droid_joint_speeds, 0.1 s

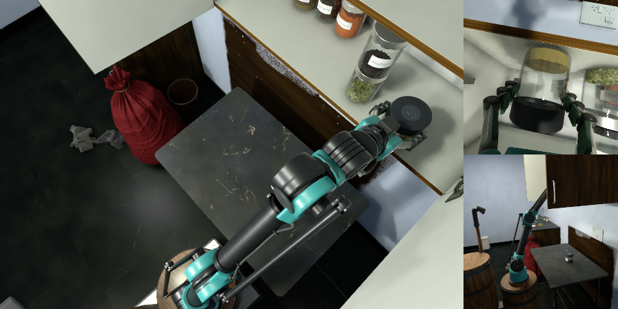R joints 5 19 40 0 26 0, 939 -108 789, 90 -8 -44, 9 100 0, 83. Camera 434 -140 1460, 20 33 -92, 76 -65 -7

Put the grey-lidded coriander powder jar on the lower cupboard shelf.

[0.00, 0.35, -0.15, 0.02, -0.02, -0.01, 0.36]
